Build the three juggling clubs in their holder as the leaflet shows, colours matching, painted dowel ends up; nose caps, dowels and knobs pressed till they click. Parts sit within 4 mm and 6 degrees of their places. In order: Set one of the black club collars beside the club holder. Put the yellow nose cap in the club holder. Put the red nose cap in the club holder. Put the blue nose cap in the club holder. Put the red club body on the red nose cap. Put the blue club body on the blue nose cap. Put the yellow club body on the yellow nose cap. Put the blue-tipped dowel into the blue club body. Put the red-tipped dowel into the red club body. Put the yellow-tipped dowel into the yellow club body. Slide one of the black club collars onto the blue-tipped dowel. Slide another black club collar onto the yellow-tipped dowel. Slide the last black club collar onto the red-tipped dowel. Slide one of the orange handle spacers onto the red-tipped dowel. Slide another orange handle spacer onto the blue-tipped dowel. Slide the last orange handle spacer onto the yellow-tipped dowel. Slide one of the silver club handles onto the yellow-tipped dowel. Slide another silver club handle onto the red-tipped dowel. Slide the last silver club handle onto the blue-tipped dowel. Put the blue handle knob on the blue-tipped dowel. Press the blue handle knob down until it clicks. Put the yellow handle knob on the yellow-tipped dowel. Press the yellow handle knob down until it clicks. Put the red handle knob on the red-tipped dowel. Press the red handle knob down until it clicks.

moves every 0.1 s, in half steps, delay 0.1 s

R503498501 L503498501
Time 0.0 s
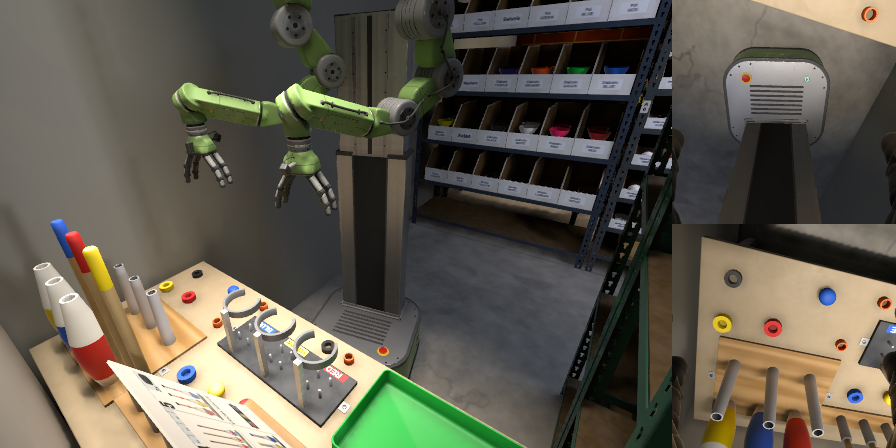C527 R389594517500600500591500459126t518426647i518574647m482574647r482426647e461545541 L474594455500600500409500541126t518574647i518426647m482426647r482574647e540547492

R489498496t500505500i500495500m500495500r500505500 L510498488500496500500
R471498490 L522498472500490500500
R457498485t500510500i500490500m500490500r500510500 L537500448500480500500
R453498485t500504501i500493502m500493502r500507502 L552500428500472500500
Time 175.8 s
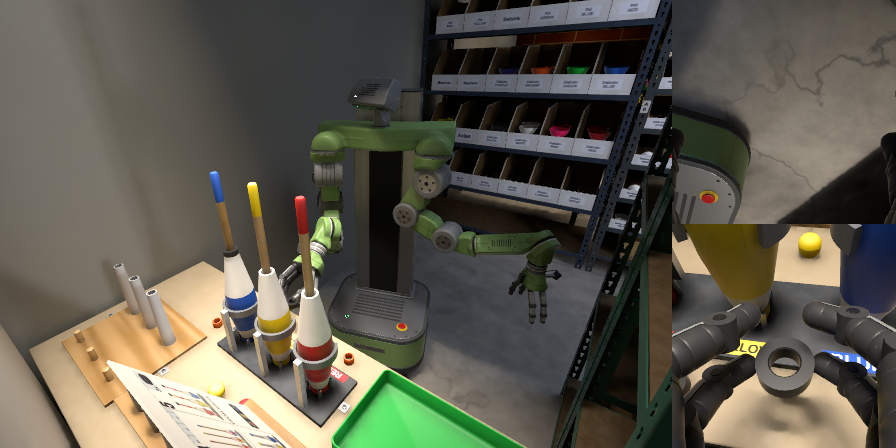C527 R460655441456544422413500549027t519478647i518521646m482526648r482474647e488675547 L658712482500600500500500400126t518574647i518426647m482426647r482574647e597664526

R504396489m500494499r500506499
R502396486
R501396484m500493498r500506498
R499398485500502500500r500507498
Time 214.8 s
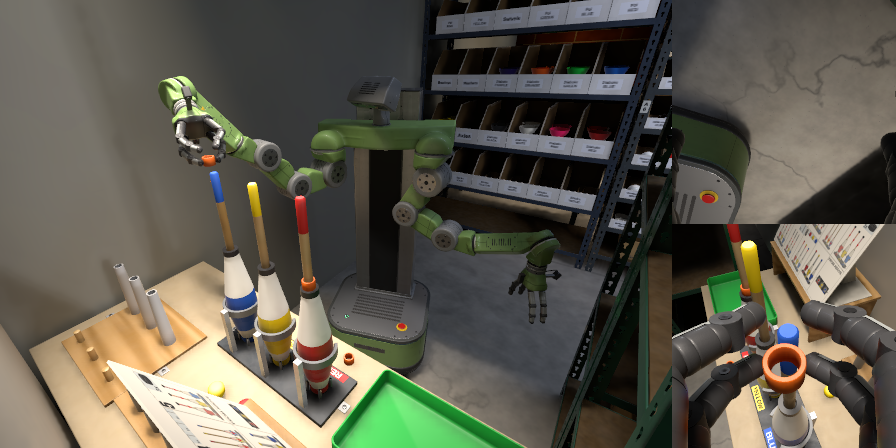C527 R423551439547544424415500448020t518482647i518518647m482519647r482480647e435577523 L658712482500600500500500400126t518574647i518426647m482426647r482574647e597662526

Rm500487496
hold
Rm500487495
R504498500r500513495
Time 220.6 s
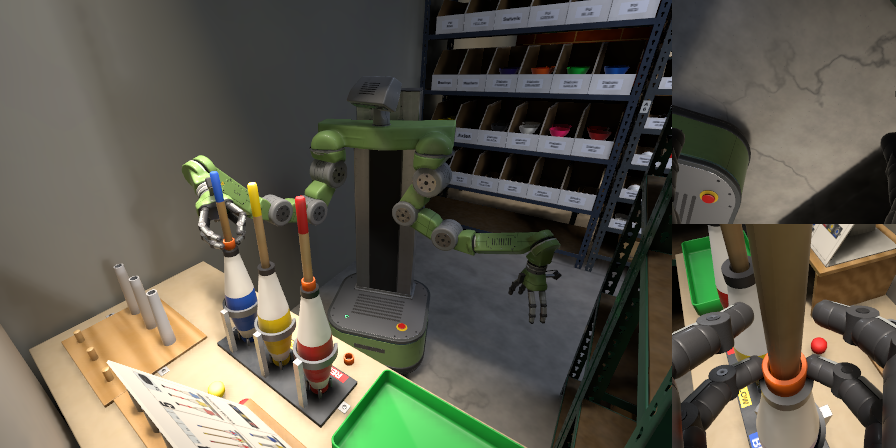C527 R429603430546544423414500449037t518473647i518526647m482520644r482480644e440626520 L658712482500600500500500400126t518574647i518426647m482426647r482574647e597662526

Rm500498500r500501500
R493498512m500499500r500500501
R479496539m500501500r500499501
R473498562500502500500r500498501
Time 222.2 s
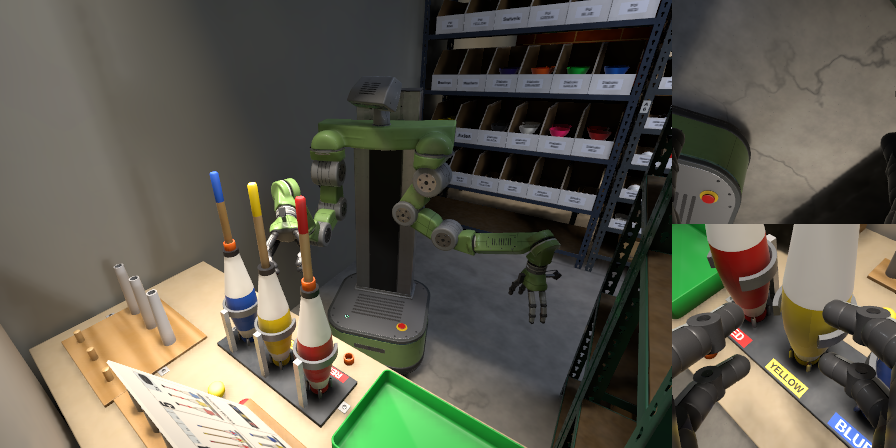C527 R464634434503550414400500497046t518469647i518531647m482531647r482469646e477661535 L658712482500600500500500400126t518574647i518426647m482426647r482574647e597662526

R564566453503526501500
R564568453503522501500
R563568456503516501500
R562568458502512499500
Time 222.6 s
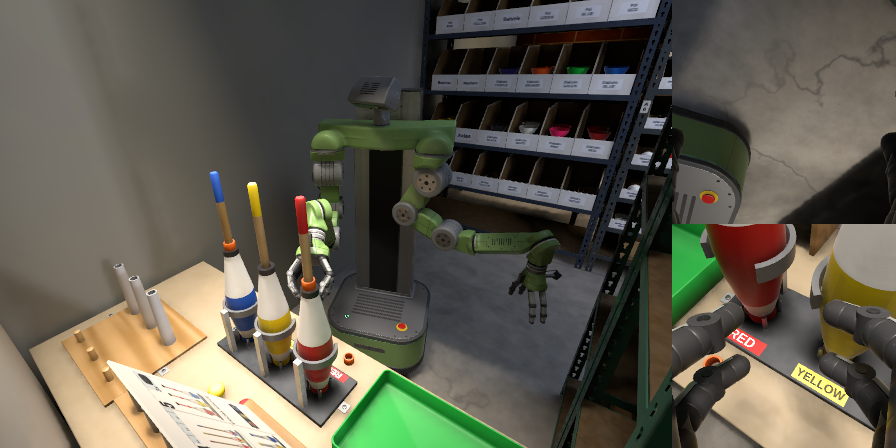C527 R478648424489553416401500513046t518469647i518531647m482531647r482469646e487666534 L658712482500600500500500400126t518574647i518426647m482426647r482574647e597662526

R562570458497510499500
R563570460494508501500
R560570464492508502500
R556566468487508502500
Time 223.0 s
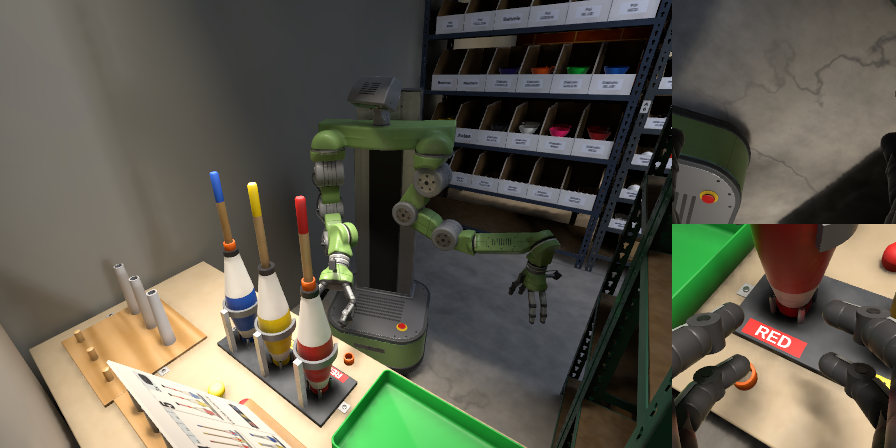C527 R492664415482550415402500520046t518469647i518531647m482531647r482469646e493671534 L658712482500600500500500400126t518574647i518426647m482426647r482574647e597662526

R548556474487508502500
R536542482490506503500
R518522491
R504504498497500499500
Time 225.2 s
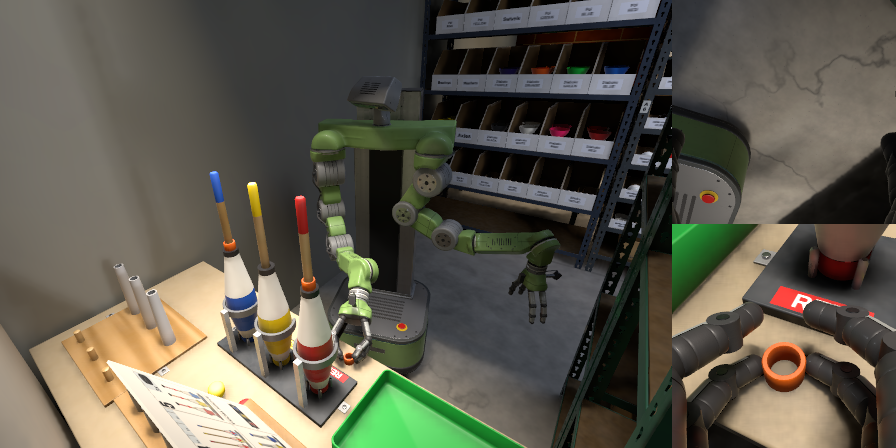C527 R499683408477544413403500525020t518482646i518518646m482520647r482479646e496676535 L658712482500600500500500400126t518574647i518426647m482426647r482574647e597662526

Rt500505499i500493498m500490497r500509498
R500494500t500504499i500494498m500488496r500511497
R500472500t500506498i500491497m500483494r500516495
R499446503500498500500t500495502i500508503m500499500r500503500
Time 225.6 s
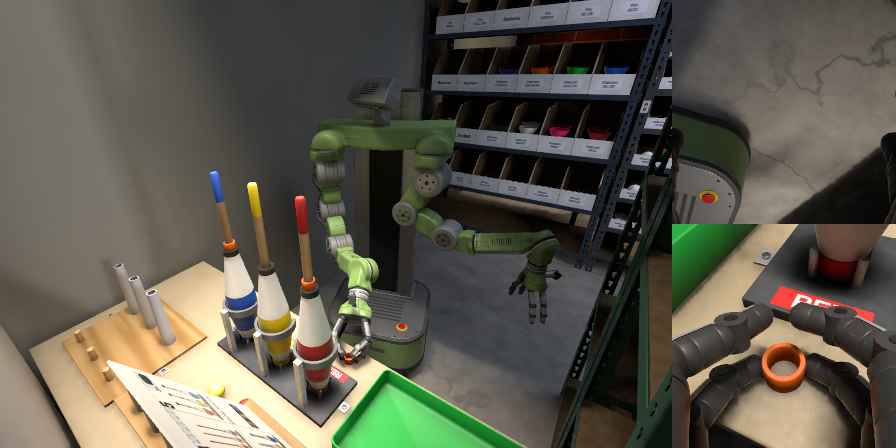C527 R499682408477544413403500525005t518488644i518509643m482519646r482480646e496676534 L658712482500600500500500400126t518574647i518426647m482426647r482574647e597662526

R494422505r500503501
R487406509m500498501
R478396513m500497500r500504500
R471396519r500505499
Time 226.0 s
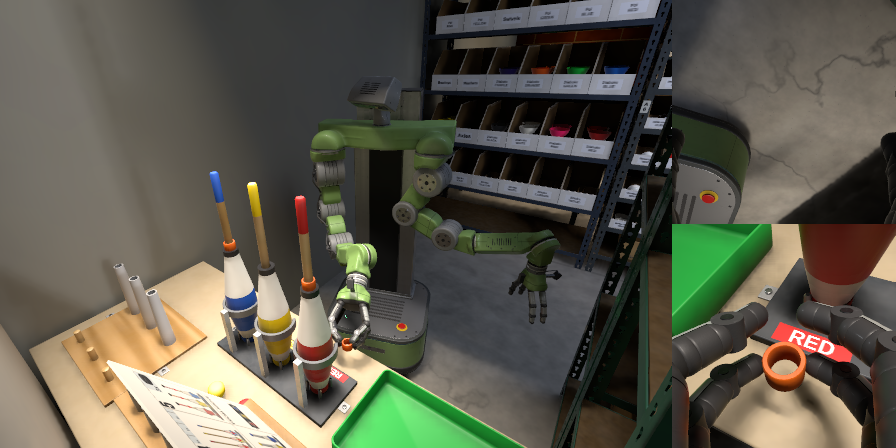C527 R497664409478544413403500524019t518483646i518517646m482521648r482480648e496670531 L658712482500600500500500400126t518574647i518426647m482426647r482574647e597662526

R468398520m500495499
R464400522
R460402522m500494498r500505498
R461400521
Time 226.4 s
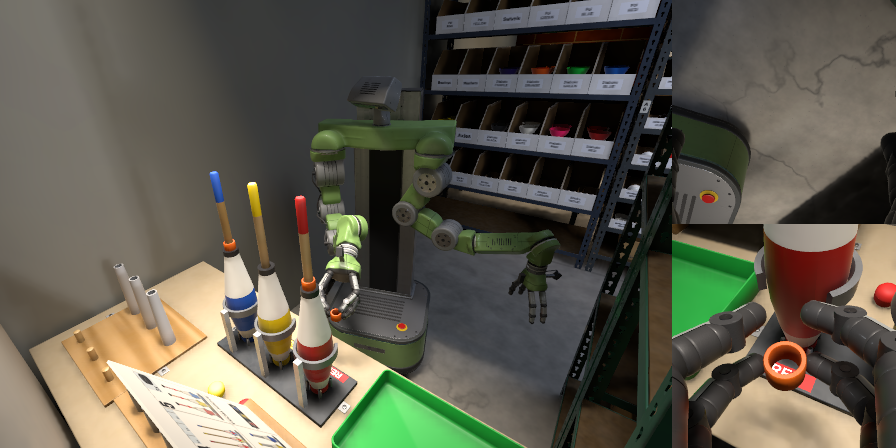C527 R490643414478544413403500524020t518482646i518518646m482521648r482480648e494663527 L658712482500600500500500400126t518574647i518426647m482426647r482574647e597662526

R461400521500502500500m500493498r500506498
R463398520m500493498
R467398519
R468398516m500493497r500507498
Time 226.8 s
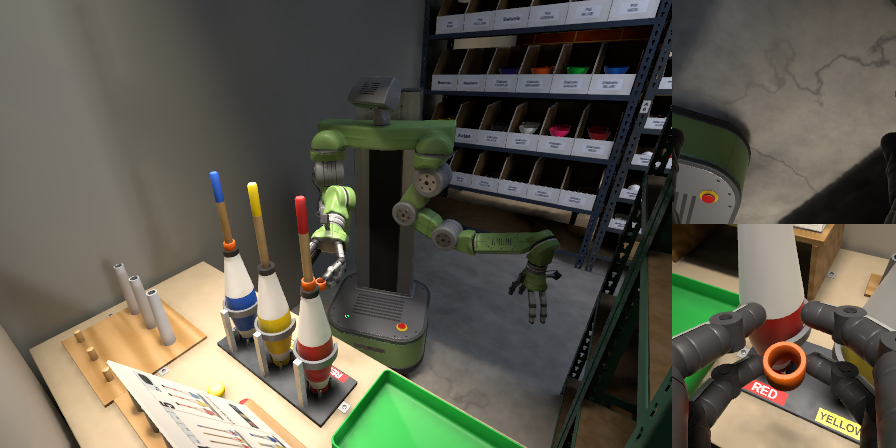C527 R482621418478544413403500525020t518482646i518518646m482520647r482480647e491651520 L658712482500600500500500400126t518574647i518426647m482426647r482574647e597662526

R466396517m500492497
R465398515
R466398512r500508497
R463398511m500492497
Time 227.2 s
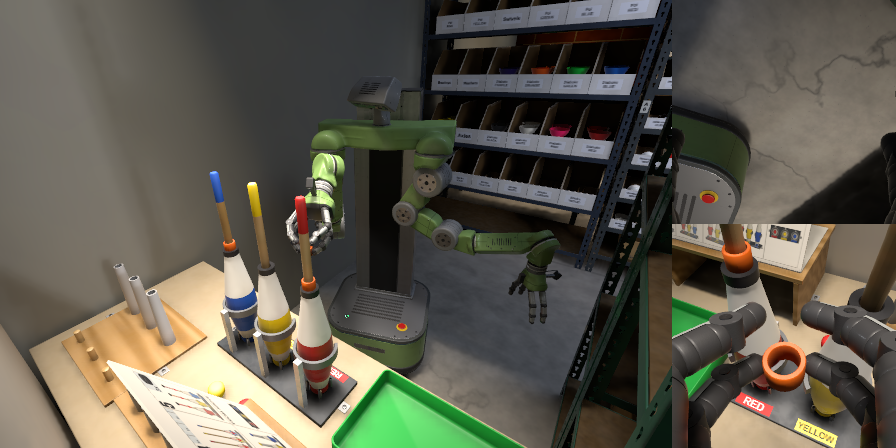C527 R474599420478544413403500525020t518482646i518518646m482520647r482480647e488635514 L658712482500600500500500400126t518574647i518426647m482426647r482574647e597662526

R461398508m500491497
R462398503r500509497e473424453 Le500498500
R460400500e471422454 Le500500500
R461398497m500490497
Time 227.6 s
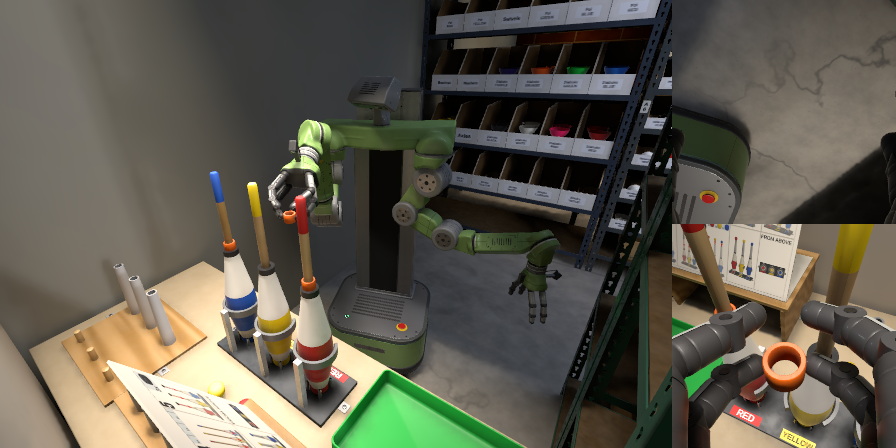C527 R466577421478544413403500525020t518482646i518518646m482520647r482480647e482617506 L658712482500600500500500400126t518574647i518426647m482426647r482574647e597662526

R462404496
R463412498r500510497
R470428497m500489497
R478446495
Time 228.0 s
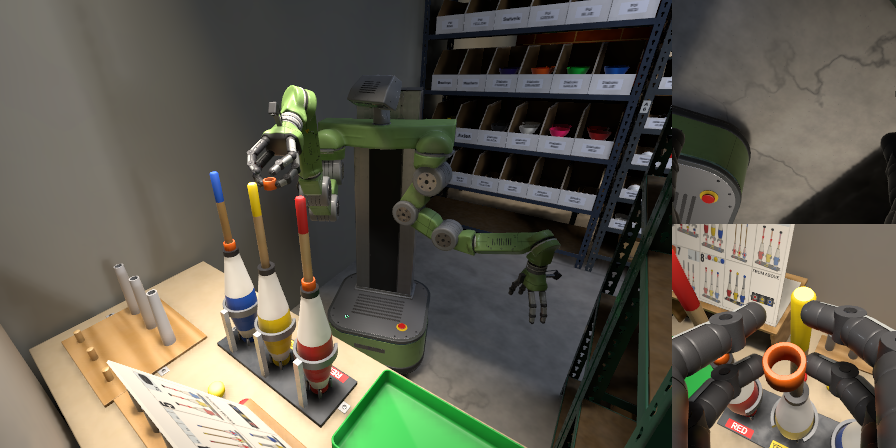C527 R458557420478545413403500525020t518482646i518518646m482520647r482480647e477598504 L658712482500600500500500400126t518574647i518426647m482426647r482574647e597662526

R488470497r500511497
Rm500489497
Rm500488497
Rm500488496
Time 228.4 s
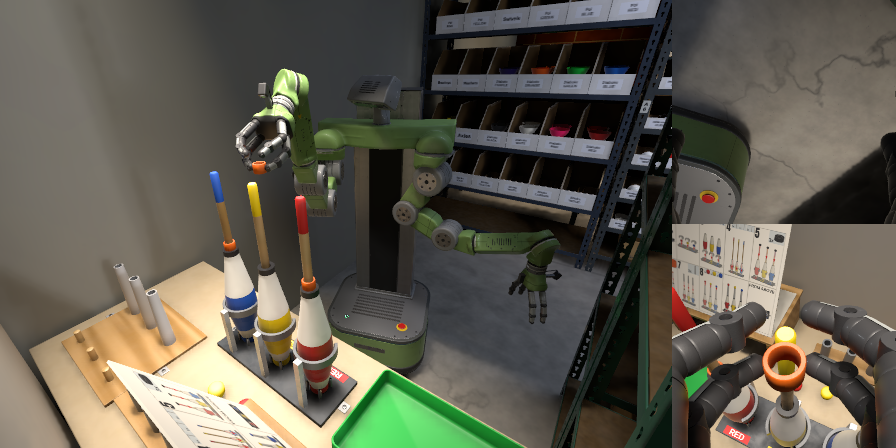C527 R456552419478544413403500525020t518482646i518518646m482520647r482481647e476594504 L658712482500600500500500400126t518574647i518426647m482426647r482574647e597662526

Rr500512496
Rm500488496
R496498493m500487496
R490498476
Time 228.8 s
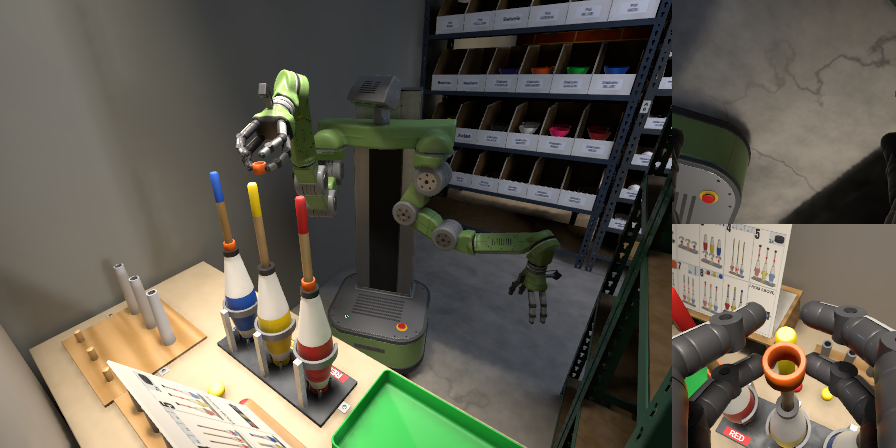C527 R456552418478544413403500525020t518482646i518518646m482519647r482480647e476594504 L658712482500600500500500400126t518574647i518426647m482426647r482574647e597662526

R488500466r500513496
R488500466m500487495
R489500474
R493502486m500486495
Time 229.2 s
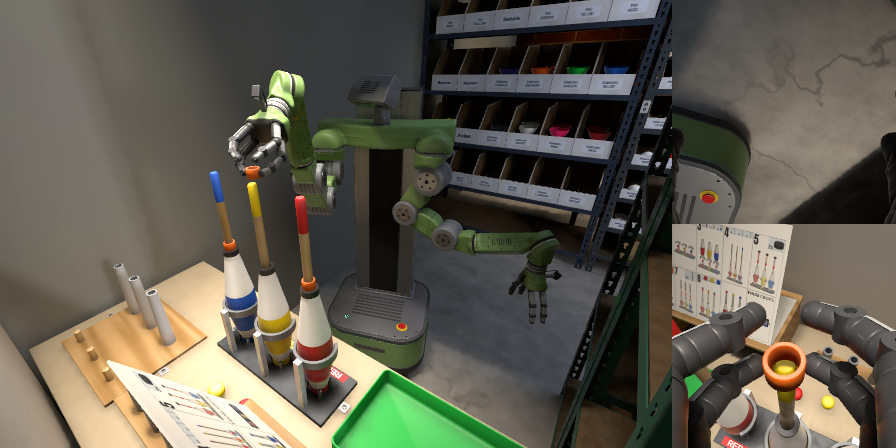C527 R454552410478544413403500525020t518482646i518518646m482519647r482480647e475591501 L658712482500600500500500400126t518574647i518426647m482426647r482574647e597662526

R495504494r500514496
R497510499
R499514503m500486495r500514495
R499514503r500515495
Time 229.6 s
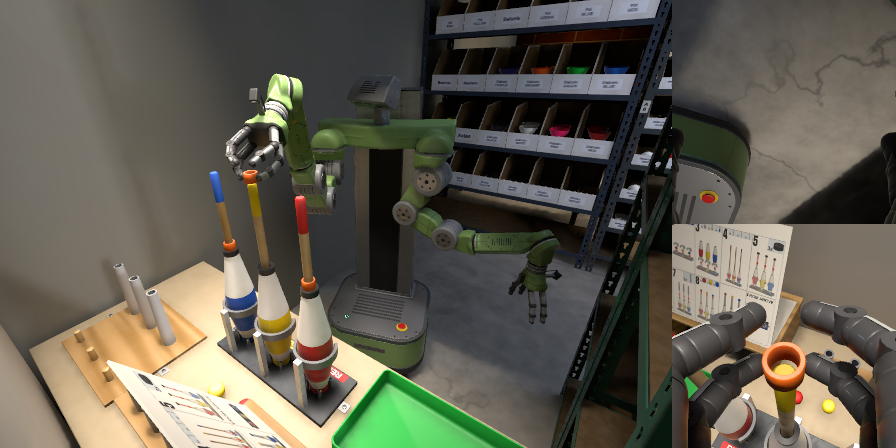C527 R454554409478544413403500525020t518482646i518518646m482519647r482480647e475594501 L658712482500600500500500400126t518574647i518426647m482426647r482574647e597662526

R499524503
R499540503
R499562503e498564496 Le500498500
R499582503m500485494r500516494
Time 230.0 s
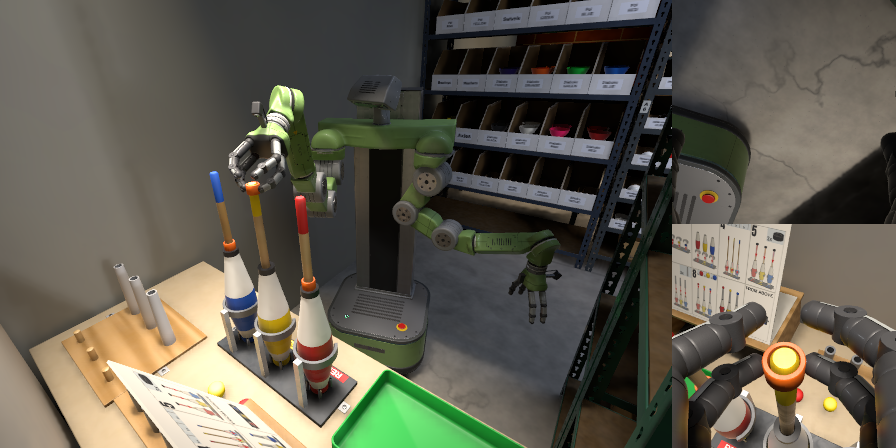C527 R454563409478544413403500525020t518482646i518518646m482519647r482481647e475603501 L658712482500600500500500400126t518574647i518426647m482426647r482574647e597662526

R498598501
R498600501
R499600503
R499594503m500484494r500516494
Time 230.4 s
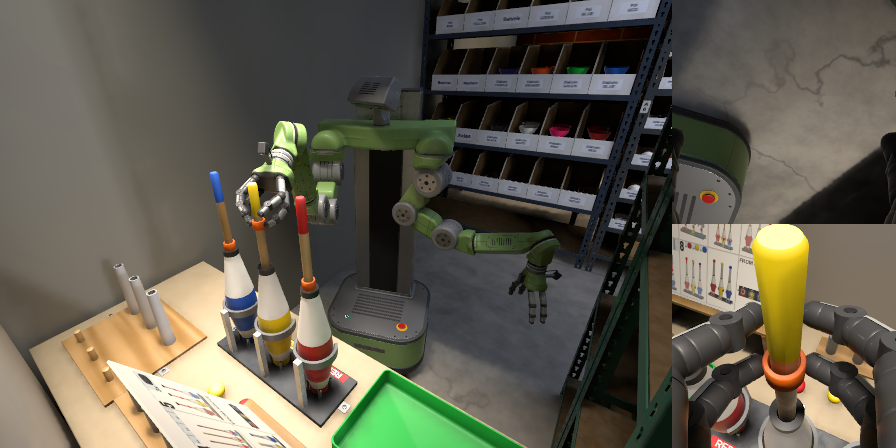C527 R454585409478543413403500525020t518482646i518518646m482519647r482481647e475623504 L658712482500600500500500400126t518574647i518426647m482426647r482574647e597662526

R498582501
R498566501
R499552503r500517494
R499538503
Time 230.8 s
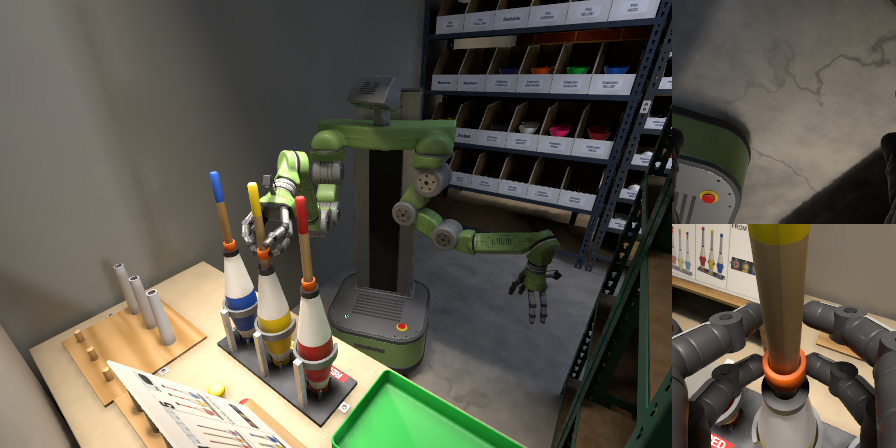C527 R454601409478544413403500525020t518482646i518518646m482519647r482481647e476636508 L658712482500600500500500400126t518574647i518426647m482426647r482574647e597662526

R499520503m500483494
hold
R499500503r500517493
hold
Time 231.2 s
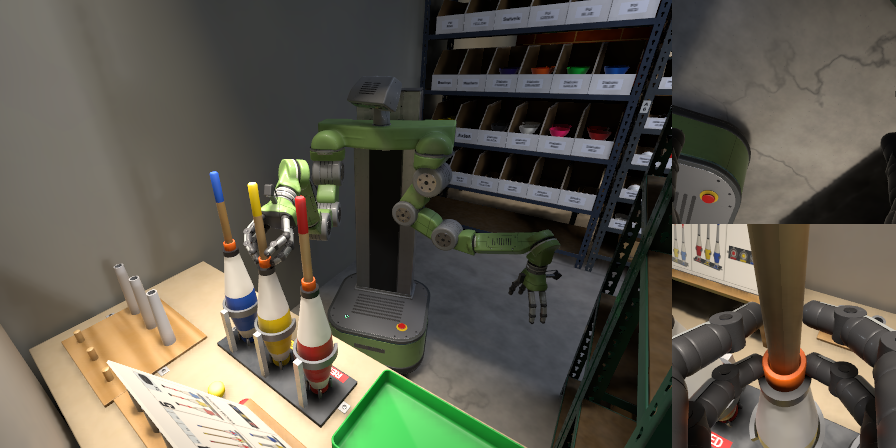C527 R454603409478544413403500525020t518482646i518518646m482519647r482481647e476638509 L658712482500600500500500400126t518574647i518426647m482426647r482574647e597662526

Rr500518493
Rm500482493
Rt500494500i500506500m500488494r500511494
Rt500493500i500507500m500490494r500509495
Rt500494500m500491495r500508495
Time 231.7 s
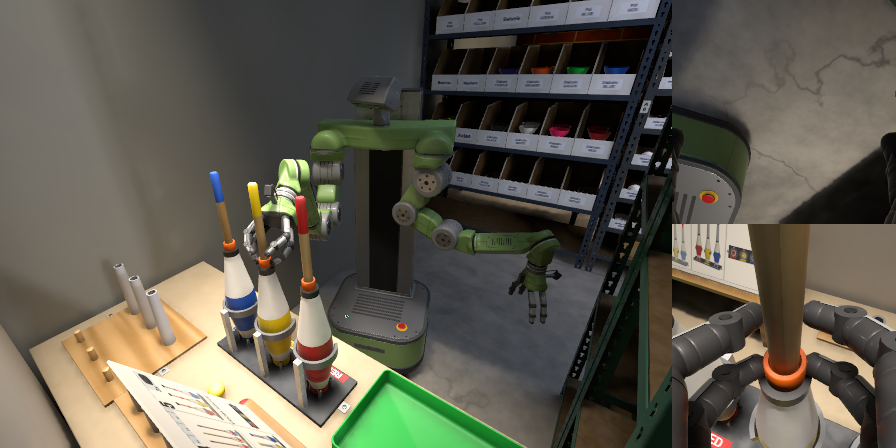C527 R454604409478544413403500525028t518478647i518522647m482520646r482481645e476638509 L658712482500600500500500400126t518574647i518426647m482426647r482574647e597662526

Rm500492496r500507496
Rm500493497r500506497
Rm500494497r500505498
Rt500498500i500502500m500497498r500502499
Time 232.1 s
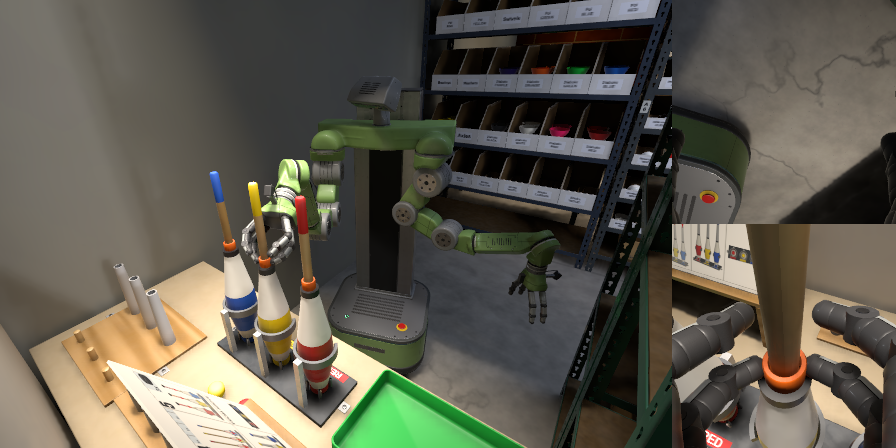C527 R454603409478544413403500525034t518475647i518525647m482520645r482480644e476638509 L658712482500600500500500400126t518574647i518426647m482426647r482574647e597662526

Rm500498498r500501499
Rm500500499r500499500
Rm500501500
R503498521m500502501r500498501
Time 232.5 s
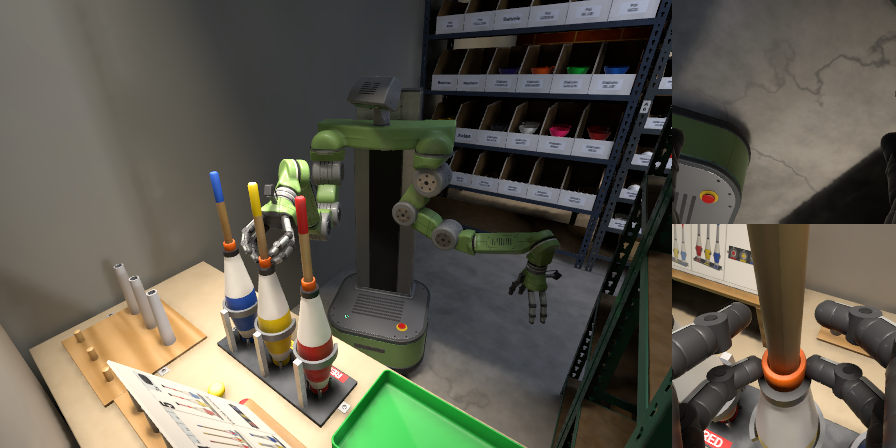C527 R454603409478544413403500525037t518473647i518527647m482521644r482479645e476638509 L658712482500600500500500400126t518574647i518426647m482426647r482574647e597662526

R511496555m500503502r500497501
R509498582m500504502r500496502
R497504595m500504501r500496501
R472516594t500495500i500505500m500509501r500492501
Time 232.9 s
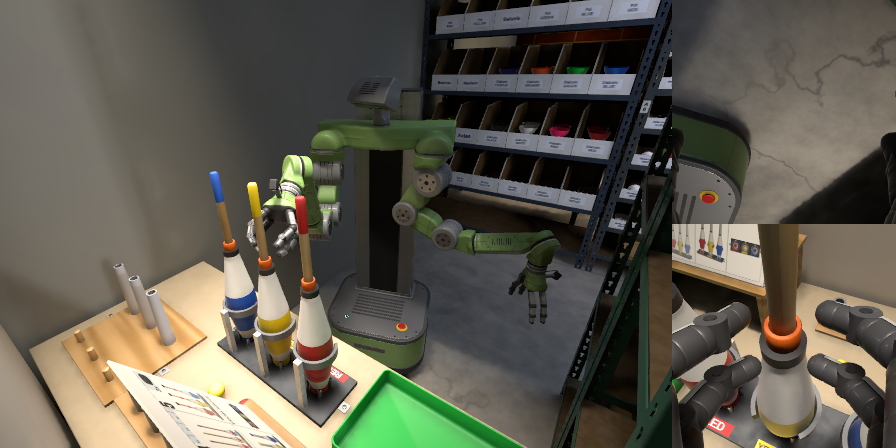C527 R455603422478543413403500525037t518473647i518527647m482524646r482476646e477643517 L658712482500600500500500400126t518574647i518426647m482426647r482574647e597662526

R446528585500500500500t500490500i500510500m500512501r500488500
R428534575498500501500
R421538566497502499500
R415540557496502500500t500498500i500503500m500503500
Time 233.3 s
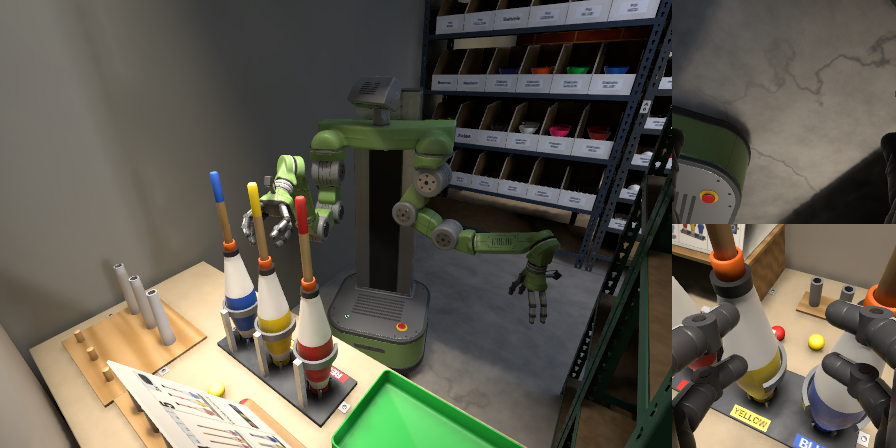C527 R444609439477541412403500525055t518464647i518535647m482535647r482465646e470652530 L658712482500600500500500400126t518574647i518426647m482426647r482574647e597662526

R411540550494502501500
R410542544492504502500
R408544539490506503500
R407544532488508503500
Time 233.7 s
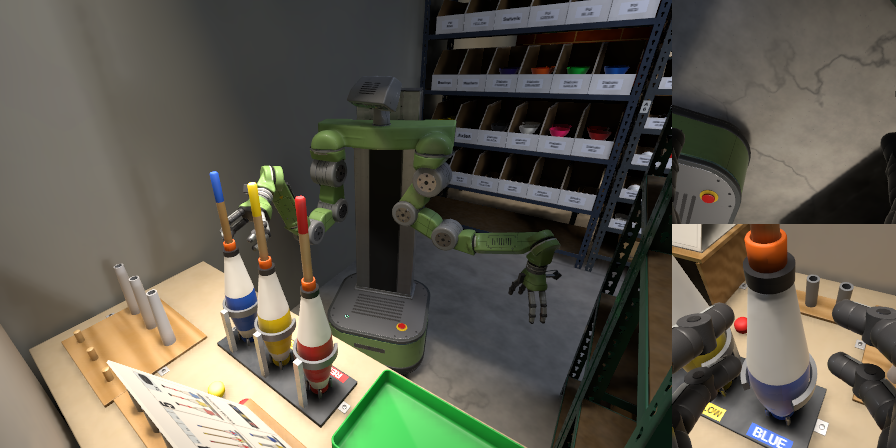C527 R424618449475536410404501527057t518463647i518537647m482537647r482463646e465660540 L658712482500600500500500400126t518574647i518426647m482426647r482574647e597662526

R408544530487510506500
R407548528487512506500
R409550527488512503500
R409550527488512503500
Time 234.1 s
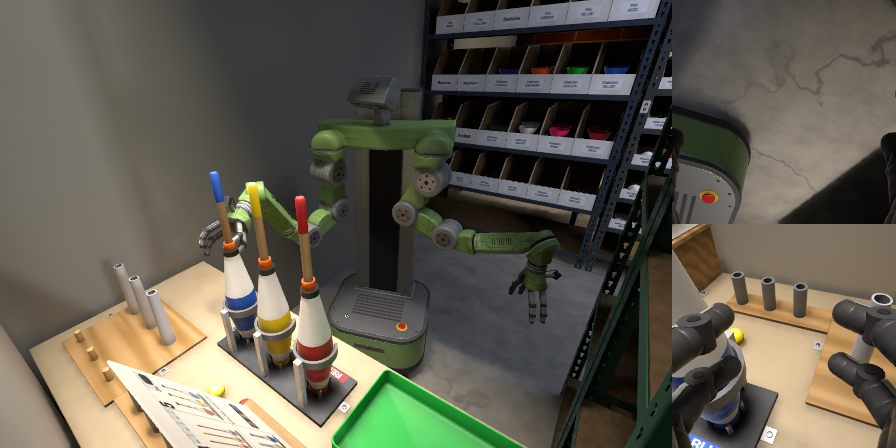C527 R404628455468528409406500534057t518463647i518537647m482537647r482463646e462668547 L658712482500600500500500400126t518574647i518426647m482426647r482574647e597662526

R409550527489512505500
R411552528491512504500
R411552528493510504500
R411552528493508504500
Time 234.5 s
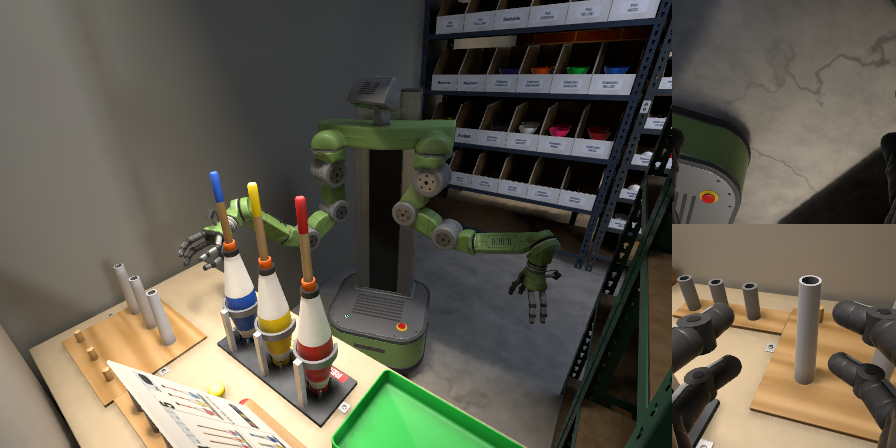C527 R384639461460520411409500541057t518463647i518537647m482537647r482463646e459673551 L658712482500600500500500400126t518574647i518426647m482426647r482574647e597662526

R413554527493506504500
R414554529493506504500
R414554529493508504500
R414554529493510504500
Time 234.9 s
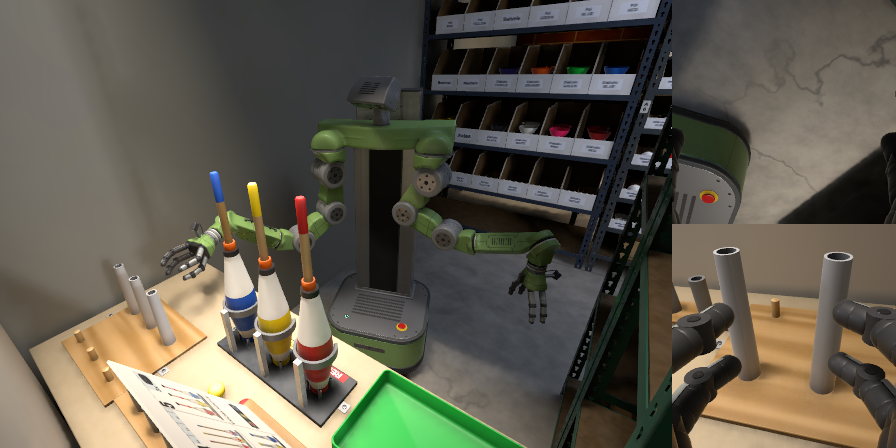C527 R364651467456515411411500545057t518463647i518537647m482537647r482463646e453674553 L658712482500600500500500400126t518574647i518426647m482426647r482574647e597662526

R415554531491510504500
R417552530490510507500
R418552529490512507500
R426548527489512505500
